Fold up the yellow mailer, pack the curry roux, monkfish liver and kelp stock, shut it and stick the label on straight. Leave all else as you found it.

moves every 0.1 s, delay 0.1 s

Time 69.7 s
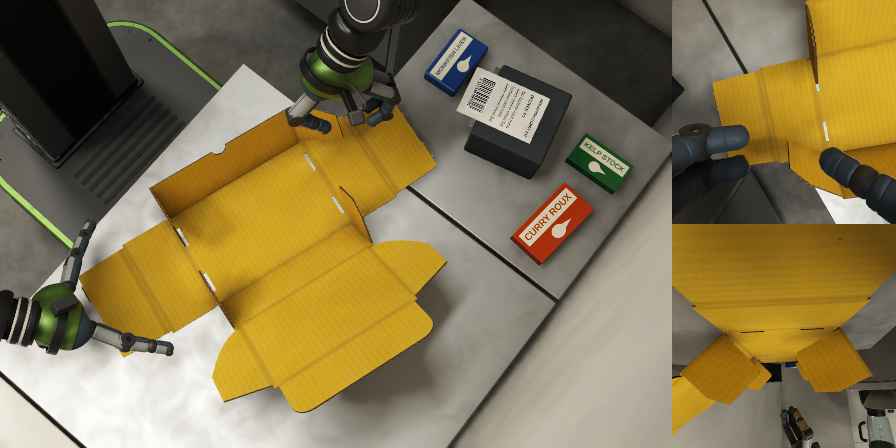C576 R432798304568556548441502580126t500400629i512602629m488602629e361735368 L505778354515597479405508469046t500532629i512469630m488469631e450734425

L505518452505481513500t500497499
L504520454504481512500t500497501i500503501m500503501
L503521459504483511500t500496500i500505500m500505500
L502524471502488508500t500496501i500505500m500505500
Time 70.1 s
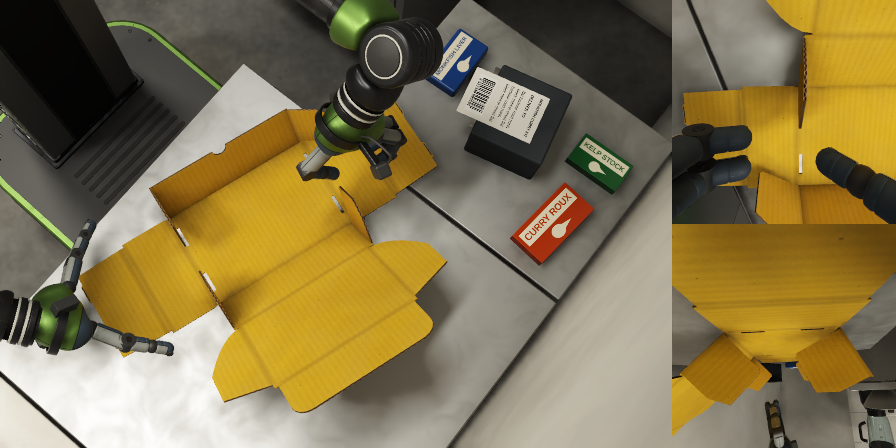C576 R432798303568556548441502580126t500400629i512602629m488602629e361735368 L507785338504599487413497450039t500529629i512472631m488472631e460730414

L501525482t500495500i500505500m500505500
L500527491t500495500i500505500m500505500
L499526495t500496498i500503499m500503499
L499520498t500492496i500506498m500506498
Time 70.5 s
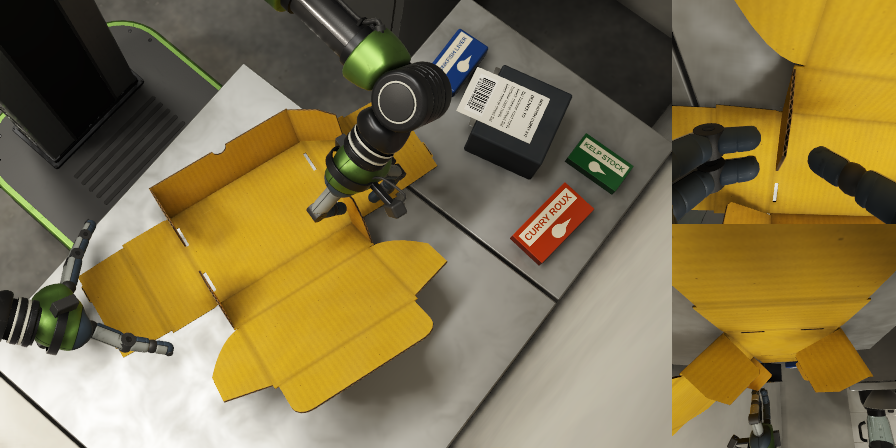C576 R432798303568556548441502580126t500400629i512602629m488602629e361735368 L508793332499599488418493443028t500523629i512478631m488478631e463728410

Lt500498500i500501500m500501500
Lt500496499i500503499m500503499
Lt500499502i500502501m500503501
Lt500497502i500504501m500504501
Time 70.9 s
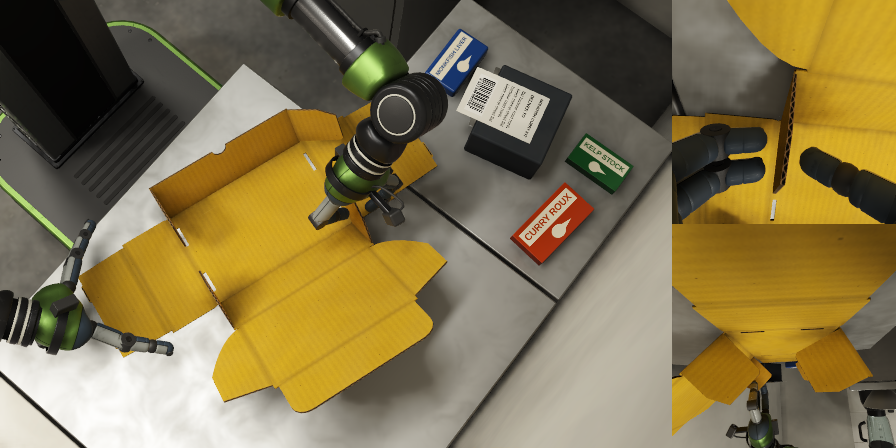C576 R432798303568556548441502580126t500400629i512602629m488602629e361735368 L508797331499599488418493443020t500518628i512481629m488481630e464728409

Lt500497502m500504501
Lt500496501i500504501m500505501
Lt500495500i500505500m500505500
Lt500495500i500505500m500505500
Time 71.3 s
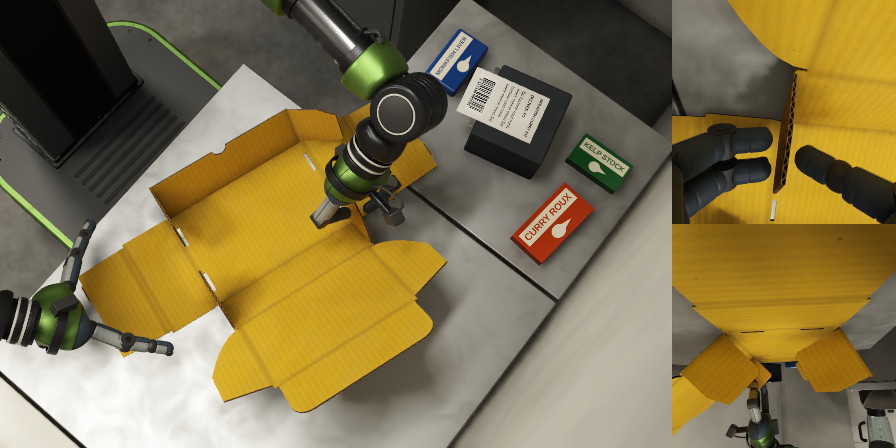C576 R432798303568556548441502580126t500400629i512602629m488602629e361735368 L508797331499599488418493443012t500515630i512485631m488486631e464728409

Lt500495500i500505500m500506500
Lt500495500i500505500m500505500
Lt500495500i500505500m500505500
Lt500500499i500505500m500500499
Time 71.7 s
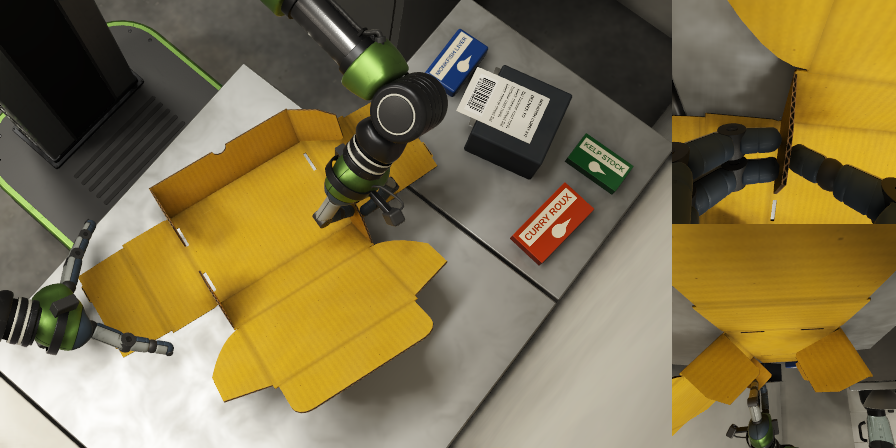C576 R432798303568556548441502580126t500400629i512602629m488602629e361735368 L508797331499599488418493444001t500509630i512491631m488491631e464728409

Lt500497498i500501499m500503498
Lt500493495i500504497m500507496
Lt500488492i500506495m500510495
Lt500488491i500507495m500510494
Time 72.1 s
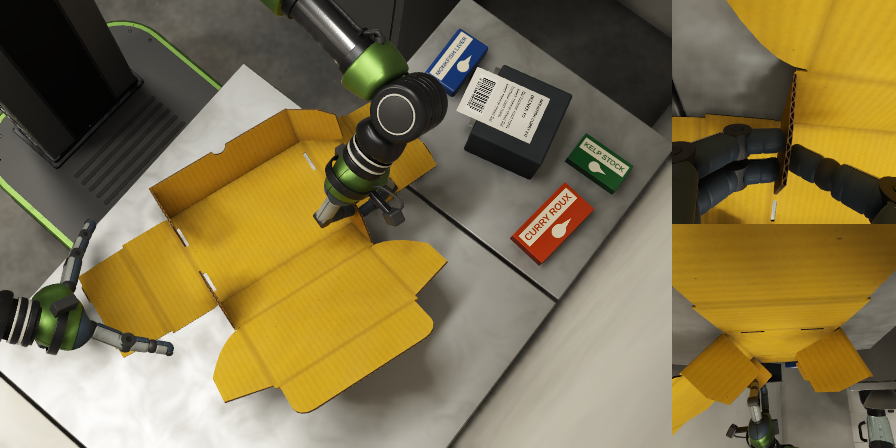C576 R432798303568556548441502580126t500400629i512602629m488602629e361735368 L508797331499599488418493444000t500508629i512493630m488492631e464728409

Lt500489492i500508495m500510494
hold
hold
hold
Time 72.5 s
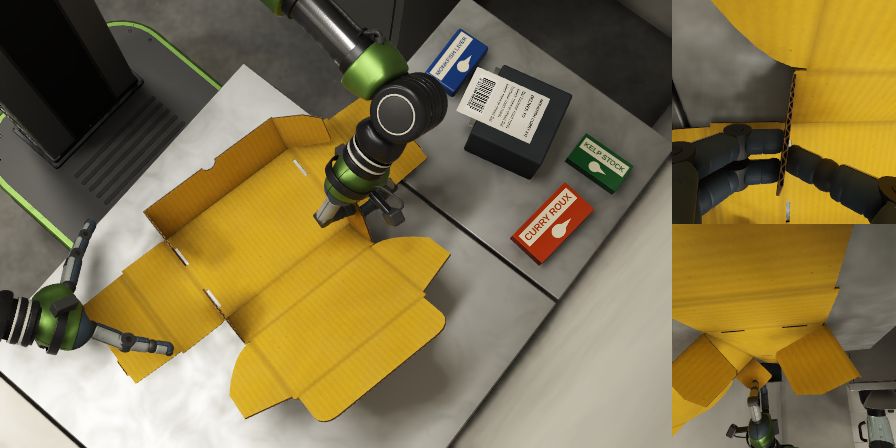C576 R432798303568556548441502580126t500400629i512602629m488602629e361735368 L508797331499599488418493444000t500507628i512493630m488492630e464728409

L495501507491499495500
L491502513483497490500
L487504519478496487500
L486505520478495487500
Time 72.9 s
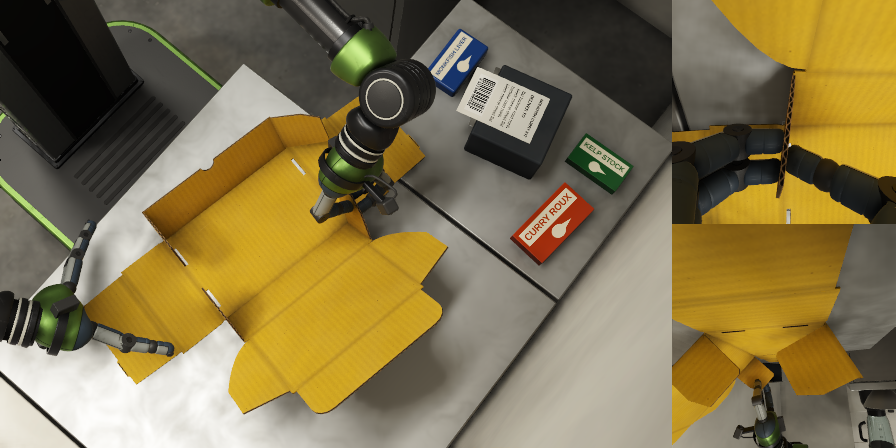C576 R432798303568556548441502580126t500400629i512602629m488602629e361735368 L506798334508596475418492443000t500507628i512493630m488492630e455732419

L486508520481495489500
L487511518485496492500
L489515516489496495500
L490517513491497496500
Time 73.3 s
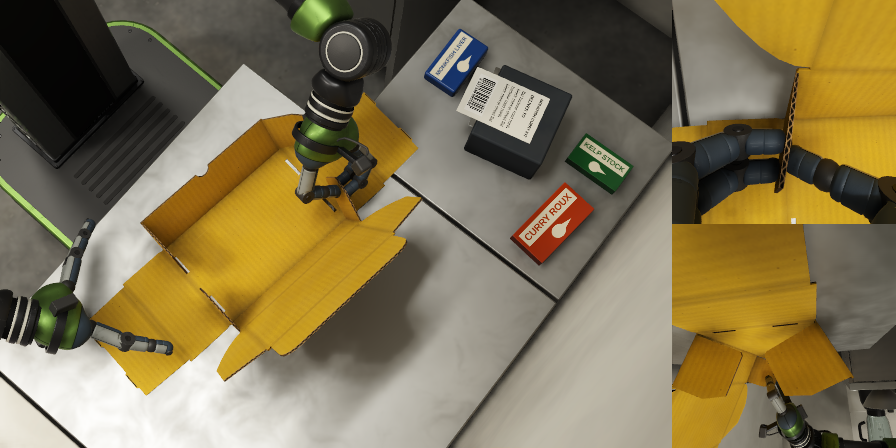C576 R432798304568556548441502580126t500400629i512602629m488602629e361735368 L502800339520588458420490441000t500507628i512493629m488492631e444736431

L493515510
Lt500491495i500507497m500511494
L498508502
hold
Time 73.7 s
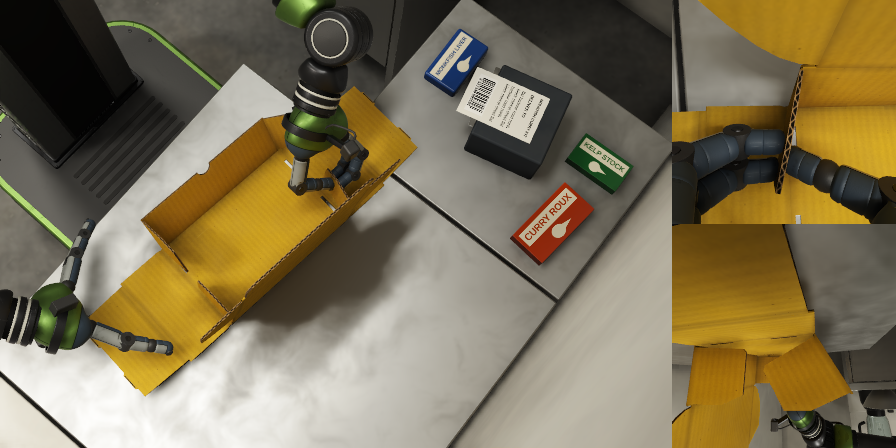C576 R432798304568556548441503580126t500400629i512602629m488602629e361735367 L501803341524586454421489440000t500507627i512493629m488491631e440736434

L499505500
Lt500491496m500512492
R501500498500499500500 L498504499501497500500
R503500493501497500500 L496505497502493498500
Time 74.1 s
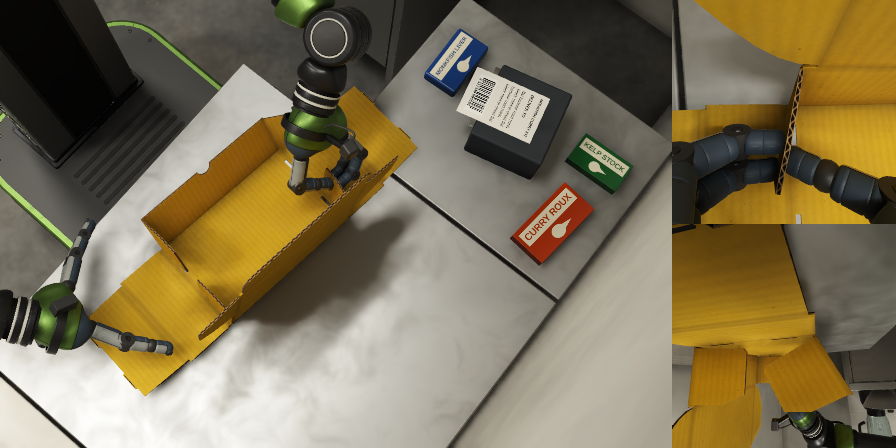C576 R432798304568556548441502580126t500400629i512602629m488602629e361735368 L501803341524585454421489440000t500507627i512493629m488491631e440736434

R505500488501495500500 L495505496503489496500
R506499484501494500500 L493505495503486495500
R507499483500494501500 L493505495504485495500
R507499483500494501500 L494505495504485495500
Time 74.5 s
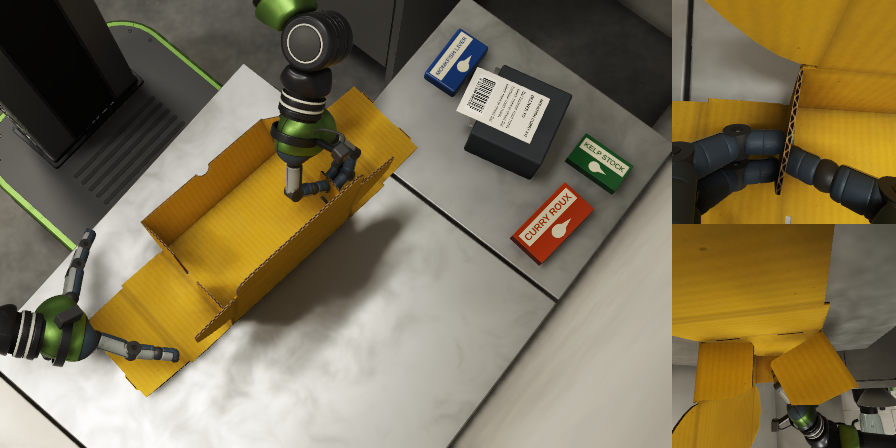C576 R434798299565555553436502577126t500400629i512602629m488602629e363736360 L499803340535585461430496429000t500507627i512493629m488491631e437736437

R507500484500494501500 L494506496502485494500
R507501485501494501500 L494507498499487492500
R506500487501495501500 L495507499497490493500i500507498m500513492
hold
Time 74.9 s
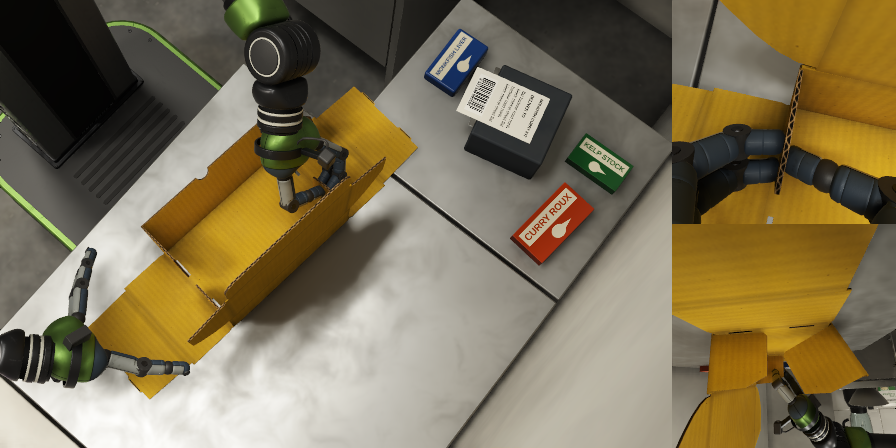C576 R436798295561556557431501573126t500400629i512602629m488602629e365736354 L497803339546583467440501420000t500507627i512493629m488491631e435736440

hold
hold
Lt500492497m500513491
hold
hold
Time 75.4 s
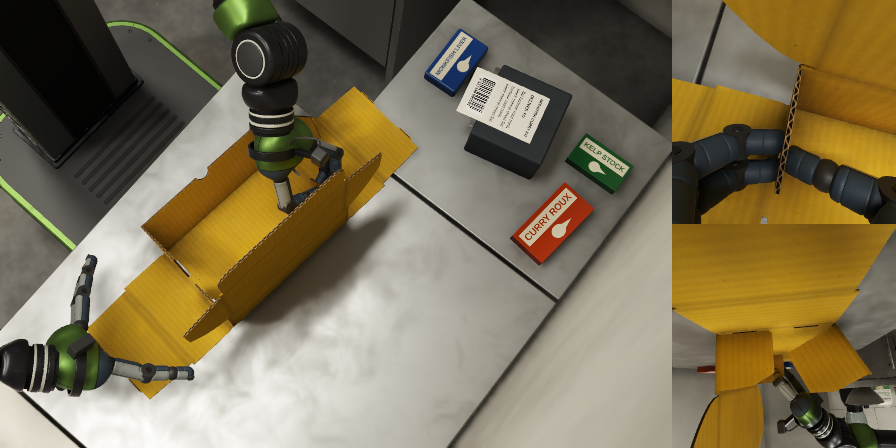C576 R436798293559556558430500571126t500400629i512602629m488602629e366736350 L497803339549581467443501418000t500507628i512493629m488492631e434736442

L500504500
R500500500
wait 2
R510506509
R520512518
R527516526500499500500
R528516528
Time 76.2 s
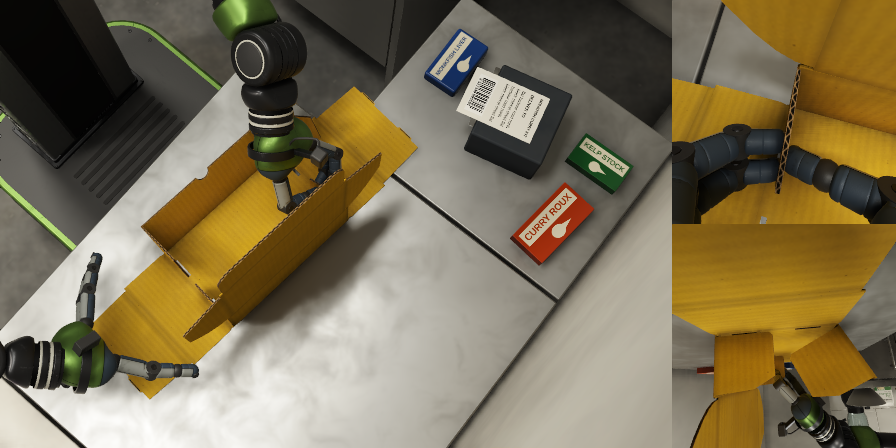C576 R440800296559555558430500571126t500400629i512602629m488602629e366736351 L497803339549581467443501418000t500507628i512493629m488492631e434736442

R526513526 Lm500514490
R524510523
R522508521
R521507520t500505503i500495503m500495503
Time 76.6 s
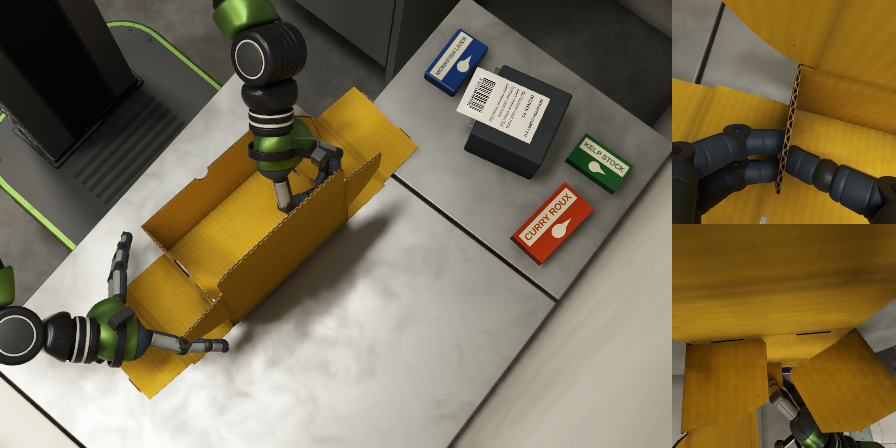C576 R448804305559556559429500571126t500400629i512602629m488602629e365736353 L497803339549581467443501418000t500507628i512493629m488492631e434736442

R516505514t500513509i500487508m500487508
R510502507t500513509i500487508
R505500501t500505504i500488508m500503497
R503500500t500496497i500489507m500507495
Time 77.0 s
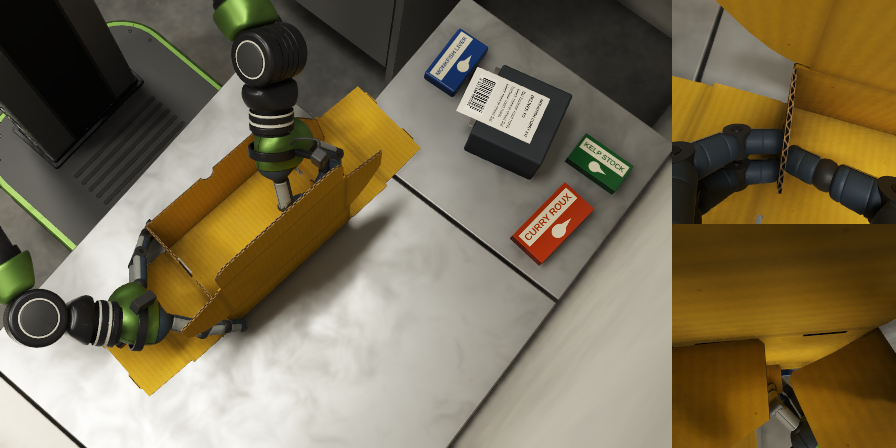C576 R453806309559556559430500571126t500409635i512591636m488594634e365736353 L497804339549581467443501418000t500507628i512493630m488493631e434736441

R503500500t500504502i500498501m500498501
R503500499t500514508i500494503m500489507
R503499498t500525512i500487505m500482511
R503500498t500524510i500483507m500482510
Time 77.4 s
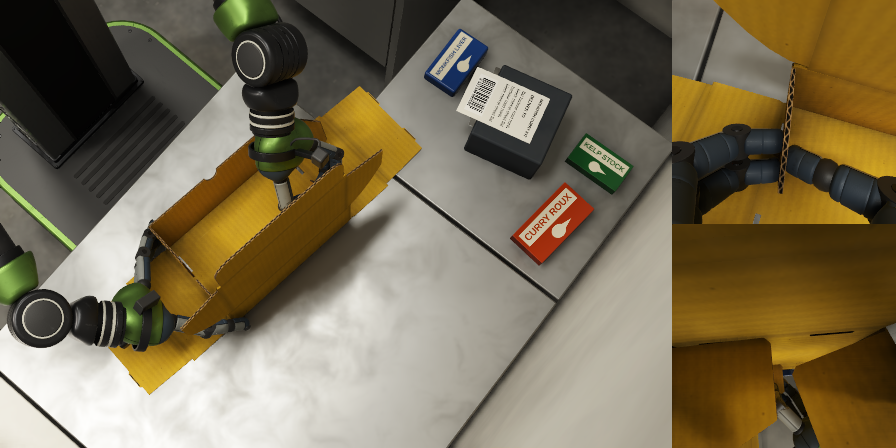C576 R454806308559555559430500571126t500413638i512585640m488594634e366736352 L497804339549581467443501418000t500507628i512493630m488493631e434736441

R503500499t500522509i500479508m500485507
R503501500t500519507i500477509m500491504
Rt500525510i500474511m500484508
Rt500518508i500477510m500489506 Lt500492497i500508496m500513489
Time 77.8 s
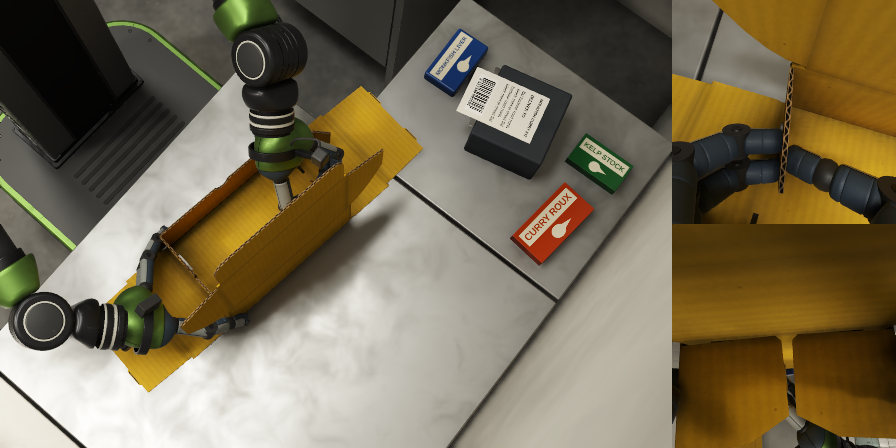C576 R455806307559555558430500571126t500420641i512584640m488586638e366736351 L497804339549580467443501418000t500507628i512492630m488493631e434736441

R502501501t500513506i500479509m500491505
Rt500520508i500467511m500486507
Rt500526508i500463511m500483508
Rt500526509i500462511
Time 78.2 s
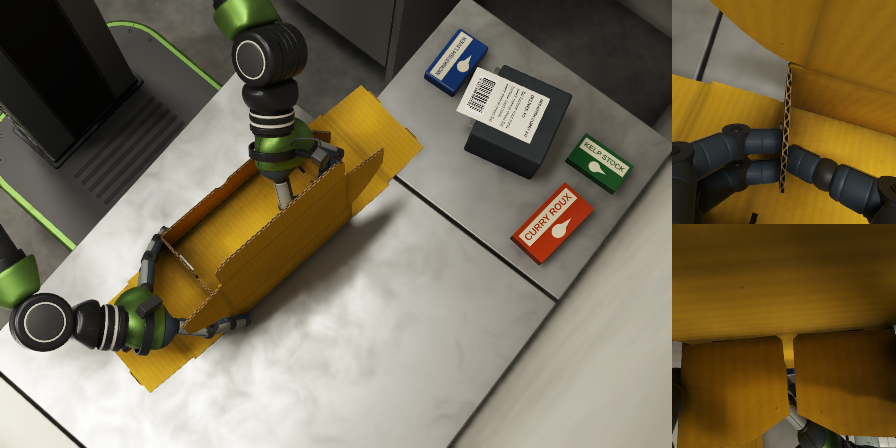C576 R455806307559555558430500571126t500420642i512584641m488587639e367736351 L497804339549580467443501418000t500507629i512492630m488493630e434736441

hold
Ri500461511
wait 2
Rt500518507i500474509m500490505 L499506501
Rt500505502i500493503m500497501 L499508501
R502501503t500499499i500501499m500501499
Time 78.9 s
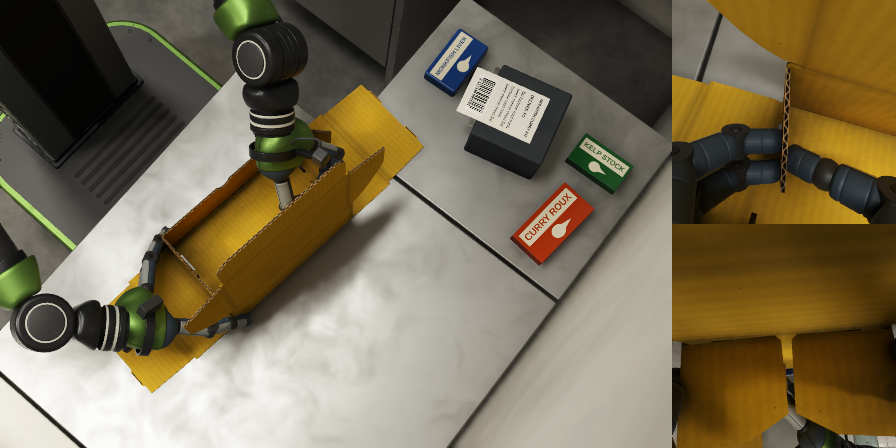C576 R455806307559556559429500571126t500419642i512583642m488586639e367736351 L497804339550580467443501418000t500507629i512492630m488493630e434736441

R503501504500501500500t500498498i500502498m500502498
R504501505t500497498i500503498m500503498
R504501506500502500500t500496497i500504497m500504497
R504500506t500487491i500512492m500512493
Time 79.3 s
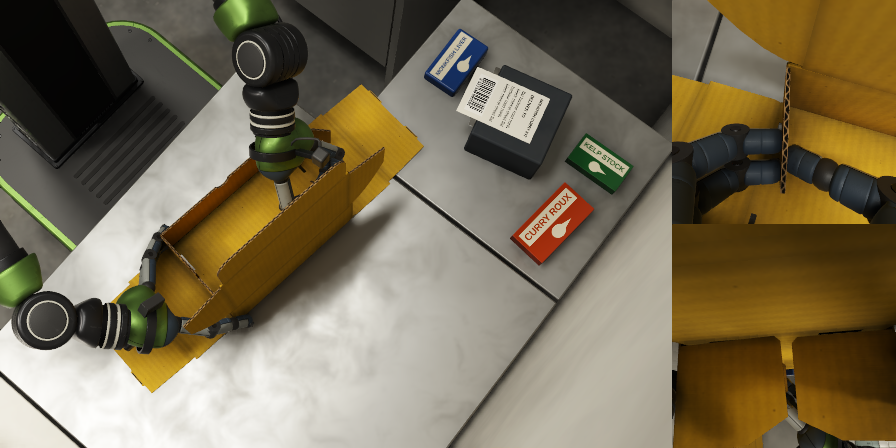C576 R456806308559556558430500571126t500416639i512586639m488589636e367736351 L497804339550580467444501417000t500507629i512492630m488493630e434736441

R504500505t500486490i500511492m500512492
R504499503i500506495m500510493
Rt500497498i500501499
Rt500501501i500499501
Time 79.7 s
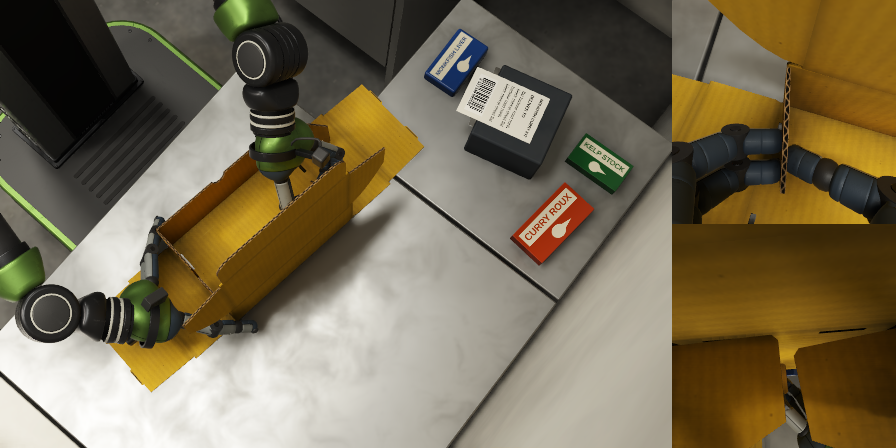C576 R457806310560556558430500572126t500402630i512596632m488603628e366736352 L497804339550580467444501417000t500507629i512492630m488493630e434736441

Rt500505503i500495503
Rt500512508i500488508m500499500
Rt500511508m500499501
Rt500499500i500502499m500498502
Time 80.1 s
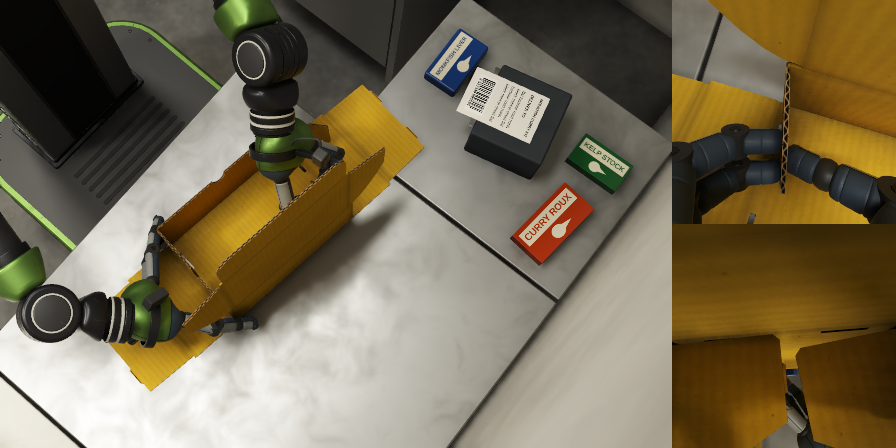C576 R457806310560555558430500572126t500411636i512590637m488602629e366736352 L497804339550580467444501417000t500507629i512492630m488493630e434736441

Rt500499499i500501499m500497503
Rm500495504
Rt500507504i500493504m500489507
hold
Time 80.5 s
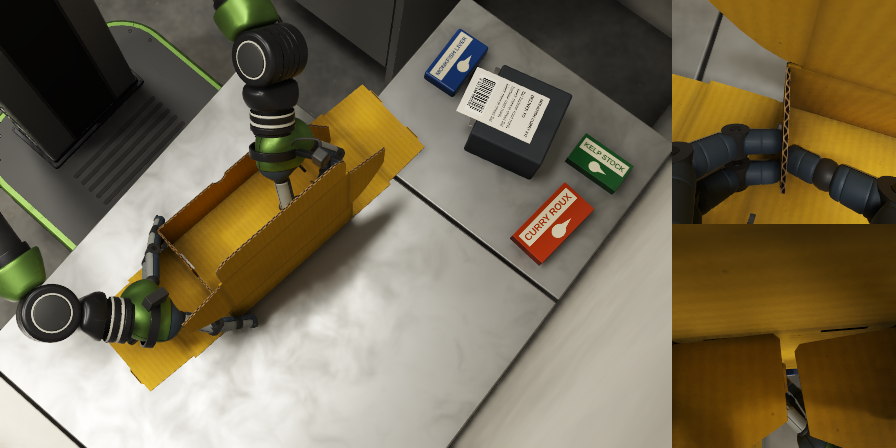C576 R457806310560555558430500572126t500410636i512590636m488600630e366736352 L497804339550580467444501417000t500507629i512492630m488493630e434736441

Rm500492505
Rm500498501
Ri500495502
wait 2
L499506501t500496498i500505498m500507496
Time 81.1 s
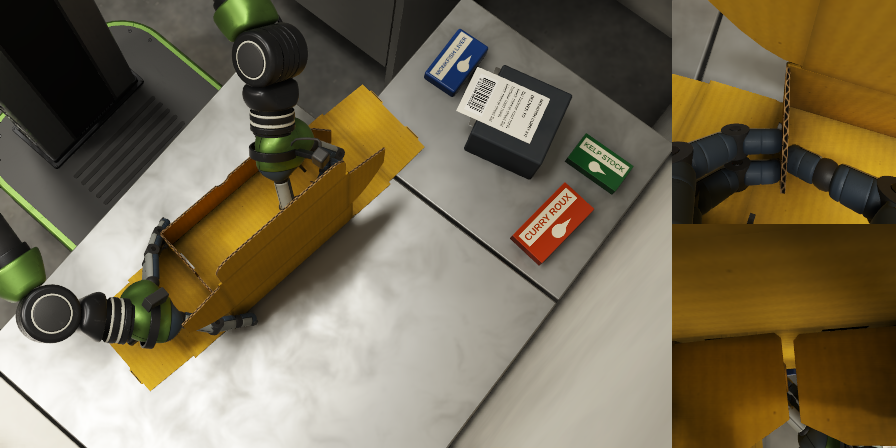C576 R457806309560555558431500572126t500413638i512588637m488595633e366736352 L497804339550580467444501417000t500507629i512492630m488493630e434736441

L499505501t500501500i500501500m500501500
L499503501t500502500i500499500m500499500
L499501501t500503500i500497500m500497500
Ri500495503m500501500 L500498501t500503500i500496500m500496500
L500495502t500499500i500499500m500499500
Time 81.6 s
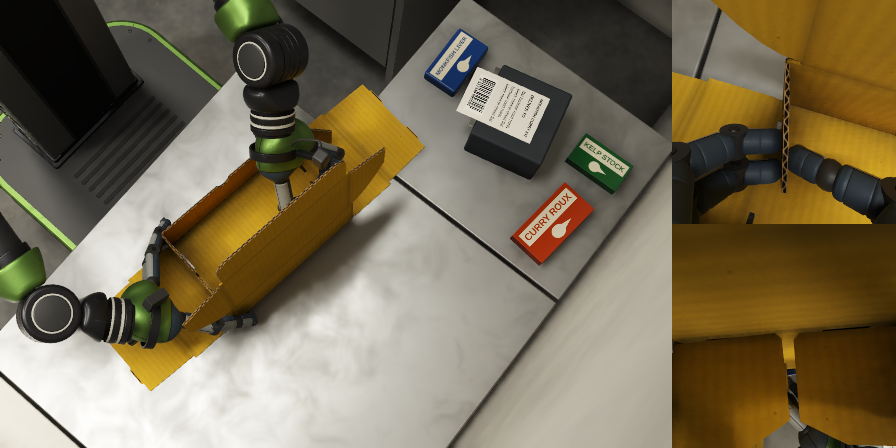C576 R457806309560555558431500572126t500413638i512588637m488595633e366736352 L497804339549581468443501418003t500510629i512490630m488491630e434736441

L499487506t500508500i500492500m500492500
Rt500504502i500494504m500498501 L497480511t500517500i500484500m500484500
Rt500505503i500493504 L496472516t500524505i500476507m500478505
Rt500506503i500492504m500497501 L495467521t500519505i500482505m500481505
